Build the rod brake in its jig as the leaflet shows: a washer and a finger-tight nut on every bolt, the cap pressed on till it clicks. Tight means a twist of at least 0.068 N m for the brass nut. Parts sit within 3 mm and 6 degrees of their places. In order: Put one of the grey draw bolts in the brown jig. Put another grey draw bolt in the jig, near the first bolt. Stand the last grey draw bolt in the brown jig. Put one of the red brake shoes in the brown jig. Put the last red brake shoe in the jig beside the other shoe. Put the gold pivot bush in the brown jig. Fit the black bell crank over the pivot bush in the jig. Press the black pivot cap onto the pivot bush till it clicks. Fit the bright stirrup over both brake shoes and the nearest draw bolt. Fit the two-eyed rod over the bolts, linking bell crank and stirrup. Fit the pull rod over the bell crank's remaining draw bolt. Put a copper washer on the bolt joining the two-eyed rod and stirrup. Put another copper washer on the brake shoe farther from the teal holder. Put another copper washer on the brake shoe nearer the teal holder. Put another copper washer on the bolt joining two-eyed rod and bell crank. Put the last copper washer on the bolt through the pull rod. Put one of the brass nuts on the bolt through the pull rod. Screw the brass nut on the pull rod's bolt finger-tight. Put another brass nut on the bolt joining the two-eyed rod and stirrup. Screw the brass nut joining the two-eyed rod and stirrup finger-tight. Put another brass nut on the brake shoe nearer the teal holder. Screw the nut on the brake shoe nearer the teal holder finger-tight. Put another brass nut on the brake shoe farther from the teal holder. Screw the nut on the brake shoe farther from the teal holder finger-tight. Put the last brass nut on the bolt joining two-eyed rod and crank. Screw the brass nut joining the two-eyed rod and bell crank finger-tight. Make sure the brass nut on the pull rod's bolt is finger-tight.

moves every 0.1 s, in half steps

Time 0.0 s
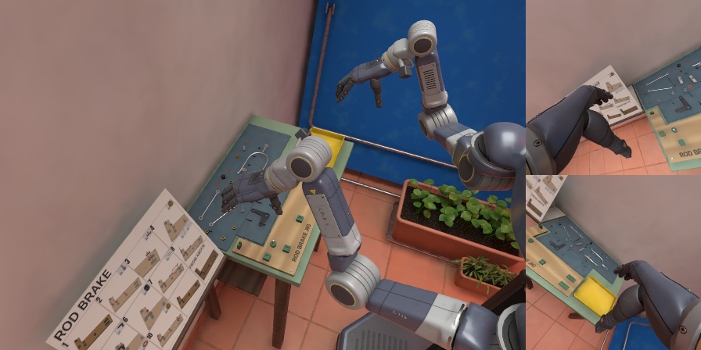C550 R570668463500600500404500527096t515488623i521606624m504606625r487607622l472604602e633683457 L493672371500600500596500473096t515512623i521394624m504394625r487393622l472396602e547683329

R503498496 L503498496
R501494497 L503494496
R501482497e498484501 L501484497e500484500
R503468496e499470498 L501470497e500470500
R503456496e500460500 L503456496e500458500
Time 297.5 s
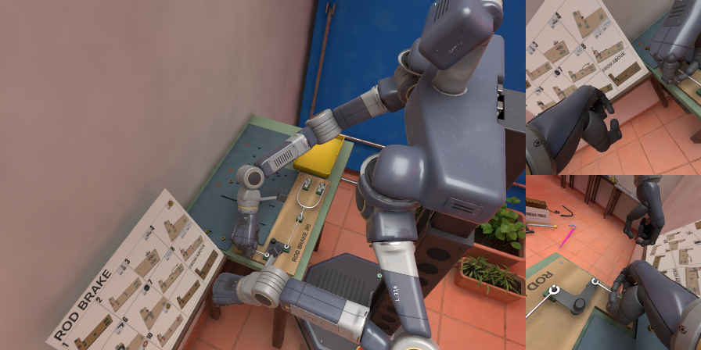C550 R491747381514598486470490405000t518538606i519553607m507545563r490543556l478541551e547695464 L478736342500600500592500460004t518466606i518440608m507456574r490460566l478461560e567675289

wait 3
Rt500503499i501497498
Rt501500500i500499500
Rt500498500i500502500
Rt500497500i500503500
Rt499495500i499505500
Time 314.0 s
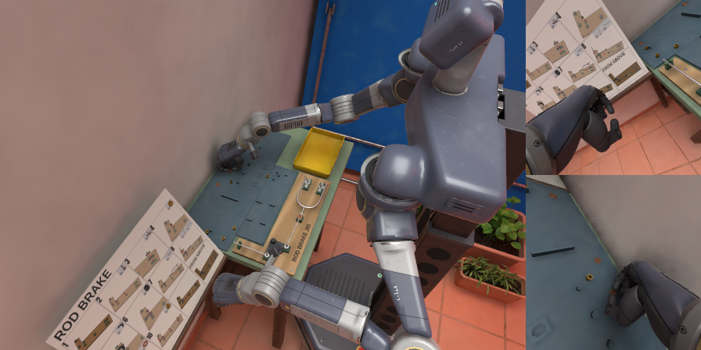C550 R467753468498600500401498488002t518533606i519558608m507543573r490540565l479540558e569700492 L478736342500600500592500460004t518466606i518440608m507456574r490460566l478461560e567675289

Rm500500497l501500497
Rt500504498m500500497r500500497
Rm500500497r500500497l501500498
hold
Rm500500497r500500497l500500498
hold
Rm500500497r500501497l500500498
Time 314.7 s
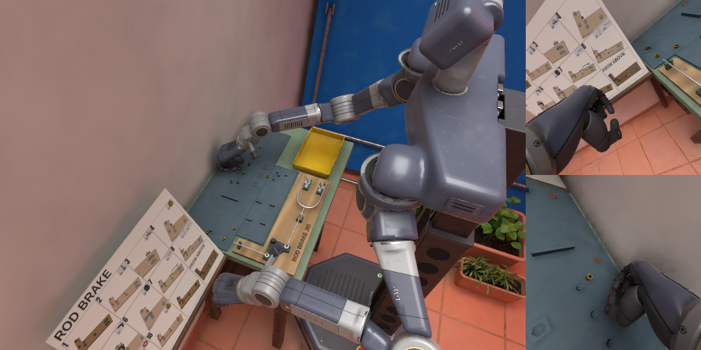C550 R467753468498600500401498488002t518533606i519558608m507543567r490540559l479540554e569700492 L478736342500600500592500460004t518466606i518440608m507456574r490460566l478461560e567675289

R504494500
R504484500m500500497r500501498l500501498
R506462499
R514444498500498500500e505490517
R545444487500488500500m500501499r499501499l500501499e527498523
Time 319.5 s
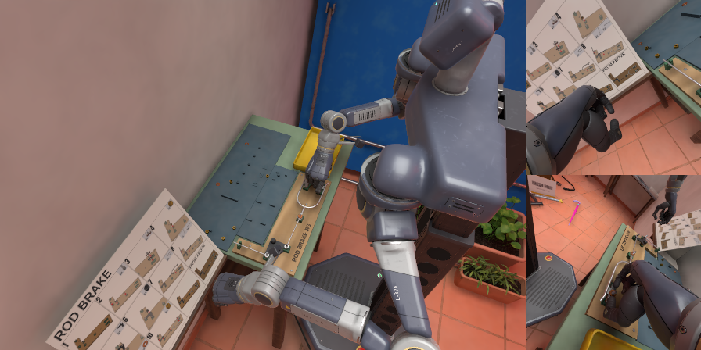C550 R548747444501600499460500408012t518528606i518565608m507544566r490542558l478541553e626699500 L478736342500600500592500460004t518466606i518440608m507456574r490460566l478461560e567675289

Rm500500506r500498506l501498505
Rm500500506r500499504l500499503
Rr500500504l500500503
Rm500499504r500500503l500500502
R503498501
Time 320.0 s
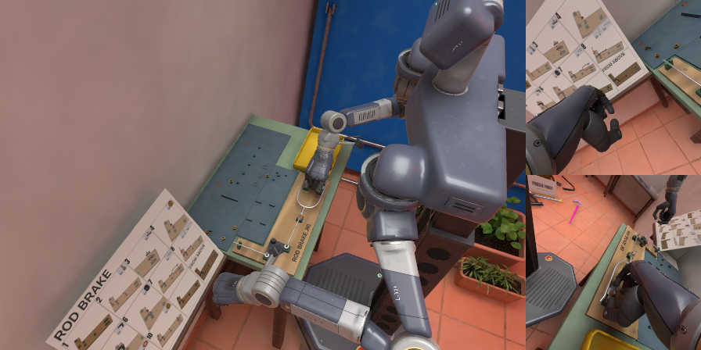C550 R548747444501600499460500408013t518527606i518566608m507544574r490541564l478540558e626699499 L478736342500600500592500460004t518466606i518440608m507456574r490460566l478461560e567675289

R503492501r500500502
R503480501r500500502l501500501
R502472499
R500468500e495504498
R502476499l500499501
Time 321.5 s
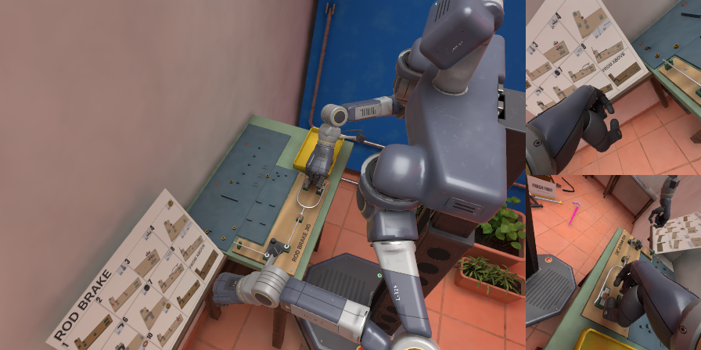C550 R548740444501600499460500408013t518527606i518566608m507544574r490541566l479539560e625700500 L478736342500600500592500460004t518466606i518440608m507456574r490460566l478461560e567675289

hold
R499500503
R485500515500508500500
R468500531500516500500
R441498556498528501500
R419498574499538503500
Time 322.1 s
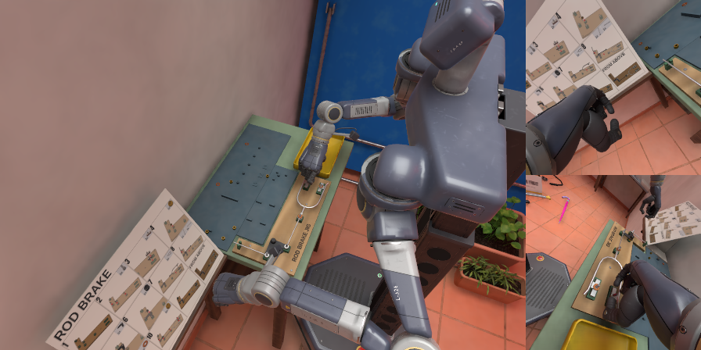C550 R540740451501600499449499414013t518527606i518566608m507544574r490541566l479539560e622701499 L478736342500600500592500460004t518466606i518440608m507456574r490460566l478461560e567675289

R408500585501544502500
R403500589501546502500
R402500590501546502500
R401500588501546502500
R402498590502546504500
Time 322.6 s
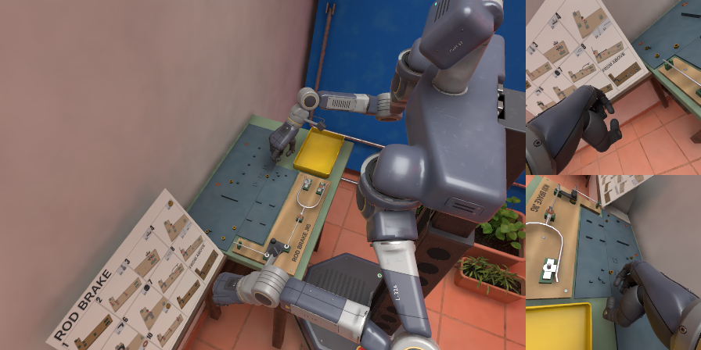C550 R513741475500600498418499443013t518527606i518566608m507544574r490541566l479539560e608704500 L478736342500600500592500460004t518466606i518440608m507456574r490460566l478461560e567675289

R402498590502546504500e437480525
R403498589503546503500e433474527
R405498587503544503500e431474521
R417502575502538504500e436476514
R435506561502530504500
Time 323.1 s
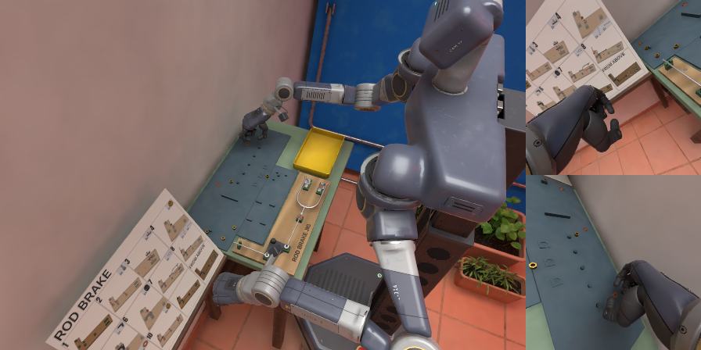C550 R487741498499600499402499480013t518527606i518566608m507544574r490541566l479539560e590697506 L478736342500600500592500460004t518466606i518440608m507456574r490460566l478461560e567675289

R458514540503518503500
R478518520503508501500
R493512509
hold
hold
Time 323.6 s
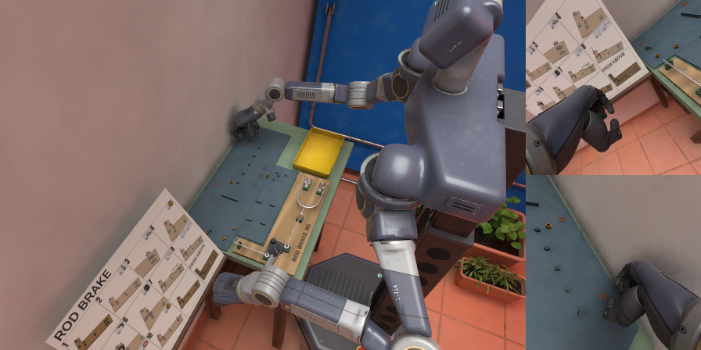C550 R481744504498600499401498488013t518527606i518566608m507544574r490541566l479539560e585696506 L478736342500600500592500460004t518466606i518440608m507456574r490460566l478461560e567675289

R502498499
hold
hold
hold
R502498499
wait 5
R504512498
R503528497
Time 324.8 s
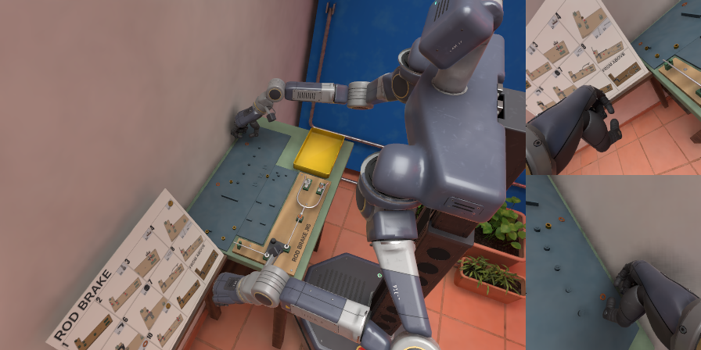C550 R481745503498600500401498488013t518527606i518566608m507544574r490541566l479539560e585696506 L478736342500600500592500460004t518466606i518440608m507456574r490460566l478461560e567675289

R503536497
R504534498501502502500
R504528498
R504518500
R503508501
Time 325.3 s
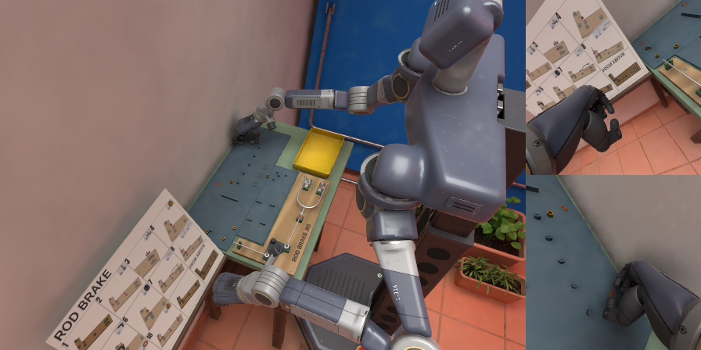C550 R481753503497600500401497489013t518527606i518566608m507544574r490541566l479539560e586699503 L478736342500600500592500460004t518466606i518440608m507456574r490460566l478461560e567675289

hold
hold
Rt500504500i500496500
Rt500505500i500495500
hold
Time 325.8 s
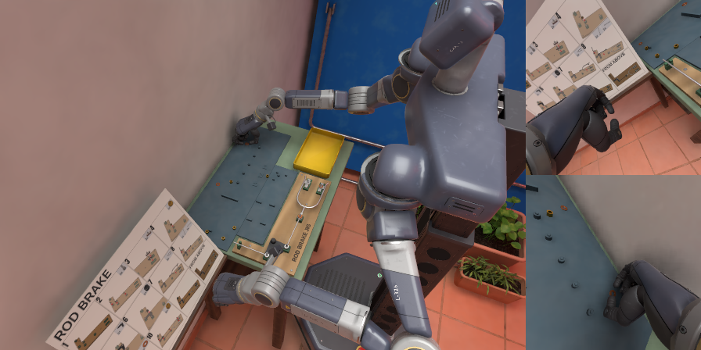C550 R481753503497600500401497489007t518531606i518563607m507544574r490541566l479539560e585699503 L478736342500600500592500460004t518466606i518440608m507456574r490460566l478461560e567675289

Ri501496500
Ri501496501
Rt500502501i501496501
Rt500503501i500496501
Rt500503500i500495500
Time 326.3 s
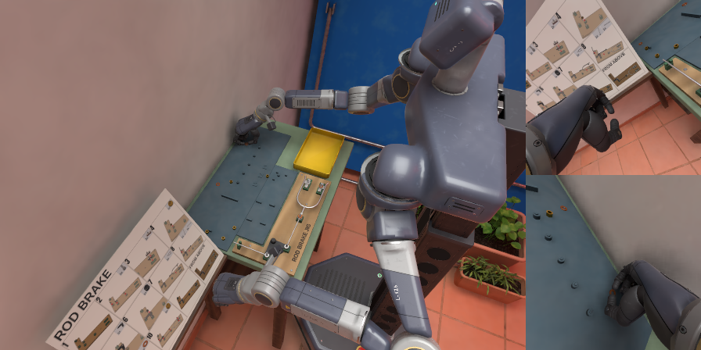C550 R481753503497600500401497489003t518533607i519558608m507544574r490541566l479539560e585699503 L478736342500600500592500460004t518466606i518440608m507456574r490460566l478461560e567675289

Rt500501499i500498499r500500499
R504504500t501503497i501496497m500500497r500500497l500501498
R504496500t501504497l501500497
R504484498t501505498i501494498m500500497r500500497l501501497
R506464498t500505498m500500497r500500497l501501497e504488514
R512448493498498501500m500500497r500500497
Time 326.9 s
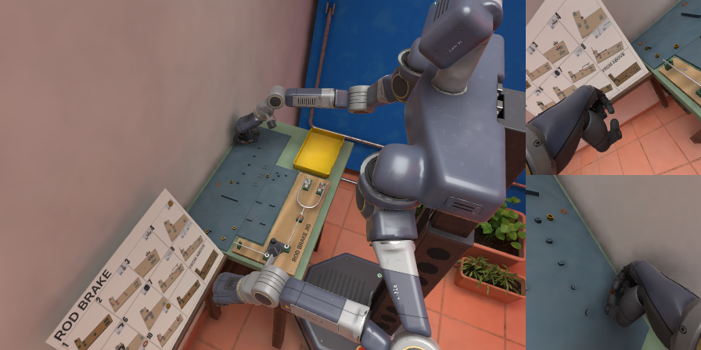C550 R481749503497600500401497489003t518533607i519558609m507544571r490541563l479540556e586698504 L478736342500600500592500460004t518466606i518440608m507456574r490460566l478461560e567675289

R530444474500490500500
R549450453500480500500i501494496m500500497r500500497l500500498
R570472431500468500500
R584492416499458498500m500500497r500500497l500500498e558520488
R589500409499456498500e558520484
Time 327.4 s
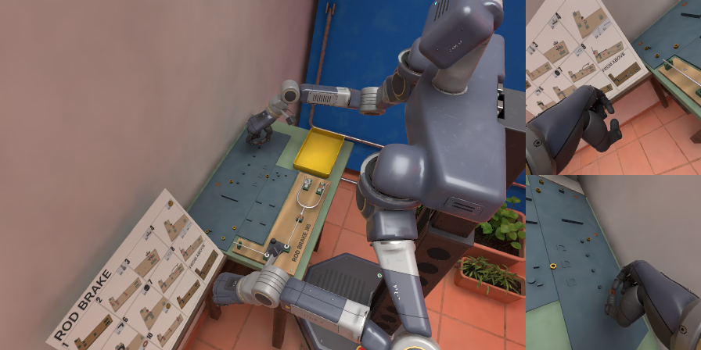C550 R496740488497600500406497467003t518533607i519558608m507544566r490540559l479540553e598701503 L478736342500600500592500460004t518466606i518440608m507456574r490460566l478461560e567675289

R591500408499456498500m500500497r500501498l500501498e557520480
R593500408497454499500e553516477
R591500408499454498500e551512478
R589500409499456498500i501495497m500501499r499501499l500501499e546508480
R587502413499456498500e541502489
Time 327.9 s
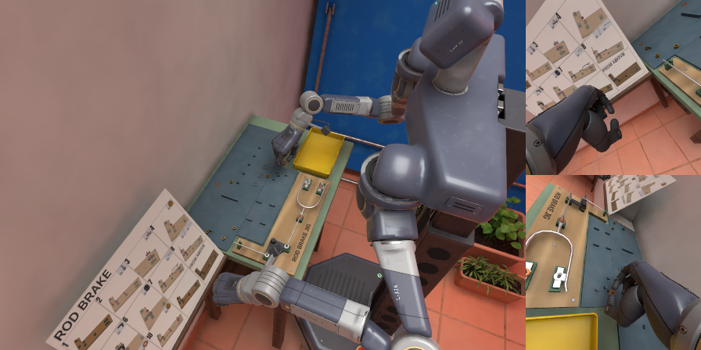C550 R520740463498600499427498432003t518533607i519558608m507544563r490541557l478541551e613705497 L478736342500600500592500460004t518466606i518440608m507456574r490460566l478461560e567675289

R579504425499462498500e533498495
R563506440499470498500
R544510459497482499500
R526512476497492499500
R512508488
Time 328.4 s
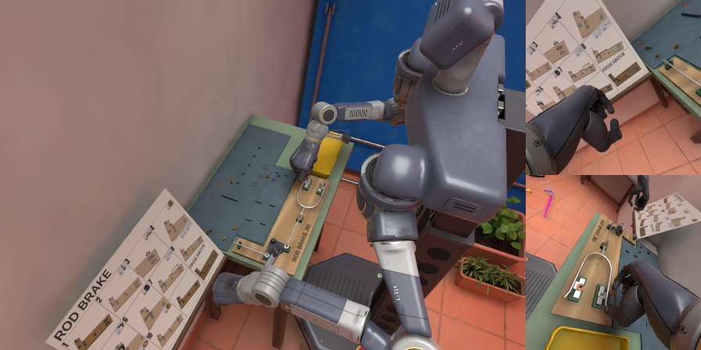C550 R535742449498600498444497417003t518533607i519558608m507545563r490542556l478542551e620704496 L478736342500600500592500460004t518466606i518440608m507456574r490460566l478461560e567675289

R505502496
hold
hold
hold
hold
R503500501
hold
R503500501
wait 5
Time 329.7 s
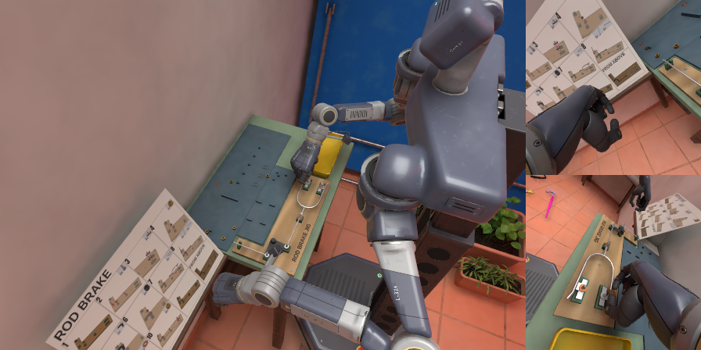C550 R535742449499600498444497417003t518533607i519558608m507545563r490542556l478542551e620704496 L478736342500600500592500460004t518466606i518440608m507456574r490460566l478461560e567675289

R509502501503498501500
R515506500504498500500
R511506500
R506506499
R503506501
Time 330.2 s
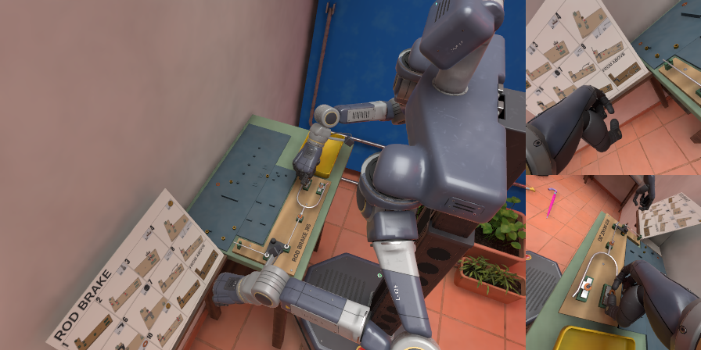C550 R537743449499600500445499417003t518533607i519558608m507545563r490542556l478542551e622704496 L478736342500600500592500460004t518466606i518440608m507456574r490460566l478461560e567675289

R502506499
R502508499
R503510501
R503512501
R503512501
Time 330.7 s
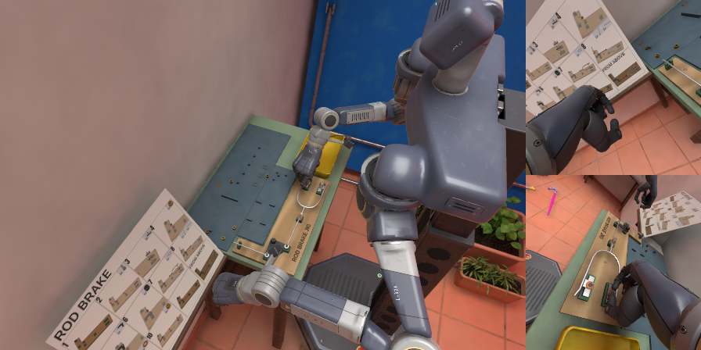C550 R537747449499600500445499417003t518533607i519558608m507545563r490542556l478542551e622704496 L478736342500600500592500460004t518466606i518440608m507456574r490460566l478461560e567675289

hold
hold
R502500499
hold
Rt500504498i500496498r500501500
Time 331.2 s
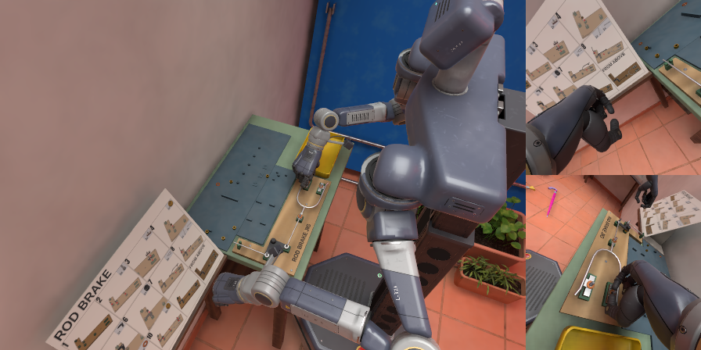C550 R537747449499600500445499417003t518533607i519558608m507545563r490542556l478542551e622704496 L478736342500600500592500460004t518466606i518440608m507456574r490460566l478461560e567675289

Rt500501499i500499499
Rt500499500i500501500r500499500
Rt500497500i500502500r500499500
Rt500495502i500504500
Rt500494501i499508500m500499504r500499502l500499501
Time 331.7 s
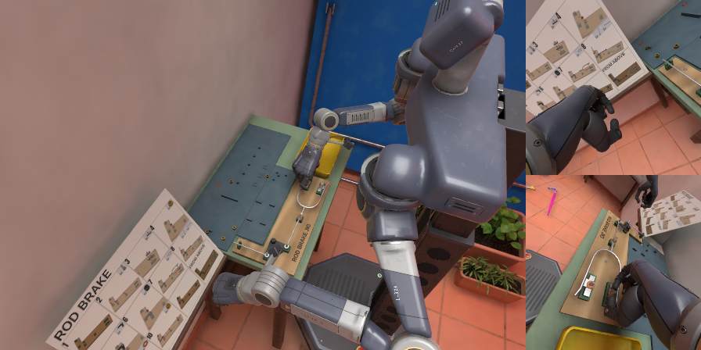C550 R537747449499600500445499417008t518529608i518561608m507545563r490541556l478542551e622704496 L478736342500600500592500460004t518466606i518440608m507456574r490460566l478461560e567675289

Rt500497500m500500506r500499506l501498505
Rm500500506r500499505l500498504
Rt500500499m500500506l501498504
Rm500499505r500500502l500499504
Rm500499504r500500502l501499504
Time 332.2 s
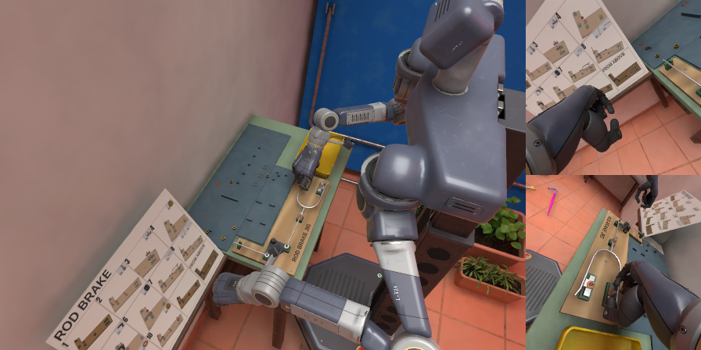C550 R537747449499600500445499417013t518527607i518567608m507544572r490540562l479539556e622704496 L478736342500600500592500460004t518466606i518440608m507456574r490460566l478461560e567675289

Rr500500502l500500503
Rr500500502
Rr500500502
R503496501r500500502
R503486501
R502476499
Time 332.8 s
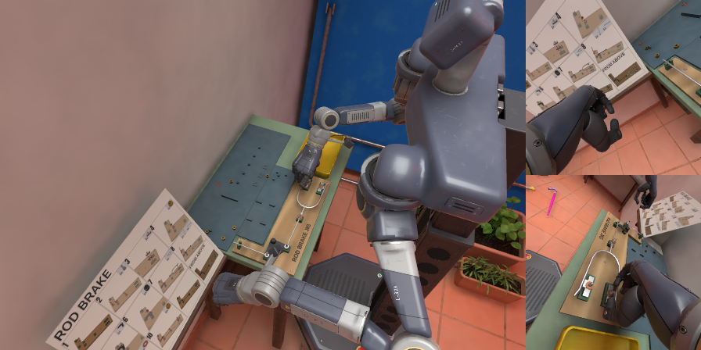C550 R537745449499600500445499417013t518527607i518567608m507543574r490540566l478539559e622704496 L478736342500600500592500460004t518466606i518440608m507456574r490460566l478461560e567675289

R502470499
R503470501
R503480501
hold
hold
hold
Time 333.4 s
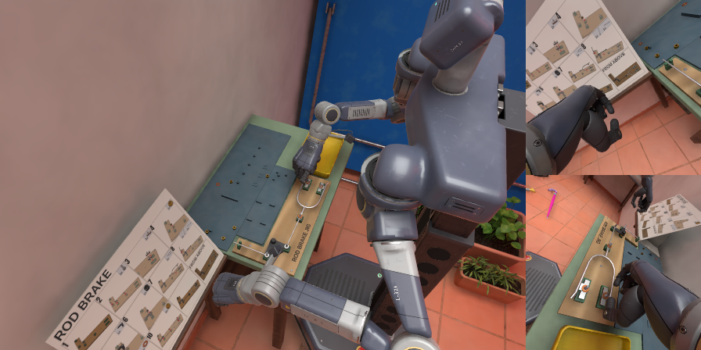C550 R537740449499600500445499417013t518527607i518567608m507543574r490540566l478539559e621703497 L478736342500600500592500460004t518466606i518440608m507456574r490460566l478461560e567675289

L505500522500494500500t500506500i499494500e503534516
L508502549500490500500e501568537
L509502581500484500500e487586551
L511502606498478501500
L512502623498474501500t500501500
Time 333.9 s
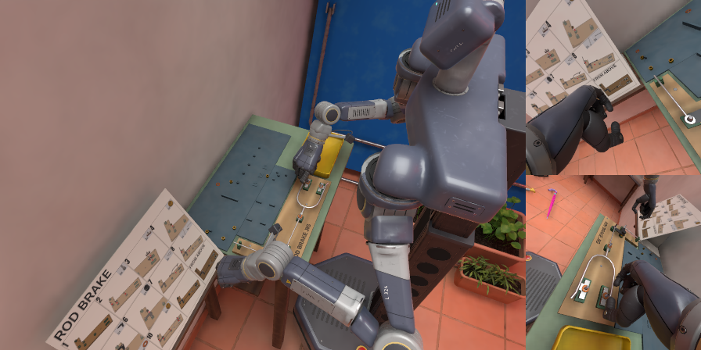C550 R537740449499600500445499417013t518527607i518567608m507543574r490540566l478539559e621703497 L479737355500600500595500469012t518472606i518434608m507456574r490460566l478461560e564692300

L512502630499472503500
L512502630499472503500e449588615
L513500621501474502500e460574624
L507502582500482500500e482548599
L500502541498492501500
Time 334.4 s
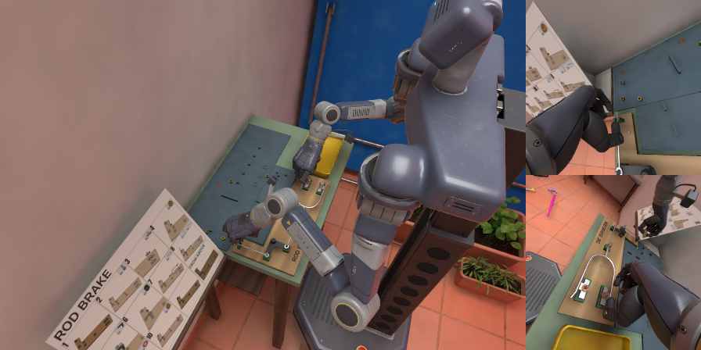C550 R537740449499600500445499417013t518527607i518567608m507543574r490540566l478539559e621703497 L482737390500600500600500494013t518472606i517434608m507456574r490460566l478461560e553714329

L494500522499496503500
L493500518501496502500e514518553
L497506519502494499500e548526586
L500506520500494500500e582524630
L494498522498494501500e578508647
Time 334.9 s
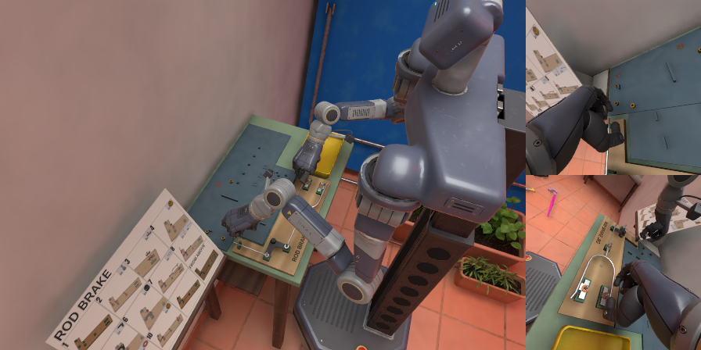C550 R537740449499600500445499417013t518527607i518567608m507543574r490540566l478539559e621703497 L481739396500600500600500499013t518472606i517434608m507456574r490460566l478461560e564719351

L488492523499494503500e543496614
L494498522500496500500
L493500518501496502500
L491502524501494502500e502492540
L476504556500484500500e495478589
